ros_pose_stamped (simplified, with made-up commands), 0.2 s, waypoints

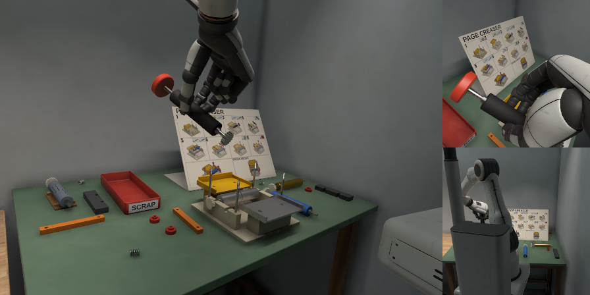R 526 359 297, 42 22 -88, 52 -85 3, 25, tips 22 45 176, 33 92 178, 8 92 177, -15 61 80, -32 60 72. Base. Camera -41 572 335, 87 -45 -20, -44 -89 8
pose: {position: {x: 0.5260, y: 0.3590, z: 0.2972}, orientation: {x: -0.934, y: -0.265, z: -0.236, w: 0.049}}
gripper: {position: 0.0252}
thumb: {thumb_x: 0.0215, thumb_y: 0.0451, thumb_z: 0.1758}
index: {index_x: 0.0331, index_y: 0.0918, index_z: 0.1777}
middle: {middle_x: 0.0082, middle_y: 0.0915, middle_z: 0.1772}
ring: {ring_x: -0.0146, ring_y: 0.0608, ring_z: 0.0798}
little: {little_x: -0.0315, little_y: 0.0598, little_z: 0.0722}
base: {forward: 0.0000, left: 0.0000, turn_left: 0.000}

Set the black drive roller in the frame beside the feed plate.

pose: {position: {x: 0.5371, y: 0.3423, z: 0.3014}, orientation: {x: -0.951, y: -0.192, z: -0.236, w: 0.048}}
gripper: {position: 0.0105}
thumb: {thumb_x: 0.0256, thumb_y: 0.0799, thumb_z: 0.1621}
index: {index_x: 0.0308, index_y: 0.0736, index_z: 0.1719}
middle: {middle_x: 0.0076, middle_y: 0.0730, middle_z: 0.1694}
ring: {ring_x: -0.0145, ring_y: 0.0604, ring_z: 0.0799}
little: {little_x: -0.0310, little_y: 0.0598, little_z: 0.0724}
base: {forward: 0.0000, left: 0.0002, turn_left: 0.000}
